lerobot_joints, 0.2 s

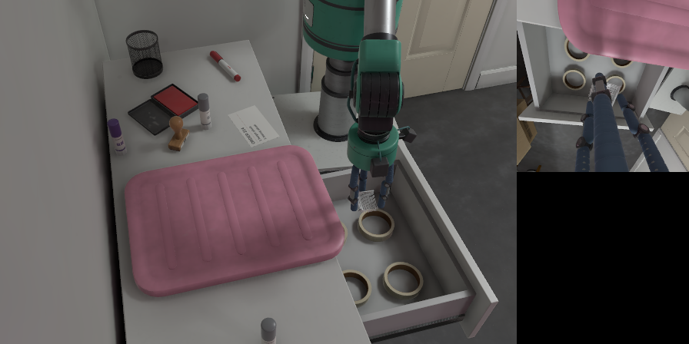R joints -79 48 13 58 4 59 18, 187 931 999, -6 4 -100, 86 -51 -7, 55. Torso joints 185. Camera 500 1661 1952, -6 -66 -75, -99 11 -1
{"j1.pos": -79.3, "j2.pos": 48.5, "j3.pos": 13.1, "j4.pos": 58.0, "j5.pos": 4.2, "j6.pos": 58.7, "j7.pos": 17.8, "grip.pos": 43, "t1.pos": 184.9}

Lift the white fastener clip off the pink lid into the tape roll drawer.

{"j1.pos": -79.6, "j2.pos": 48.5, "j3.pos": 13.2, "j4.pos": 58.0, "j5.pos": 4.6, "j6.pos": 58.6, "j7.pos": 17.9, "grip.pos": 43, "t1.pos": 184.9}
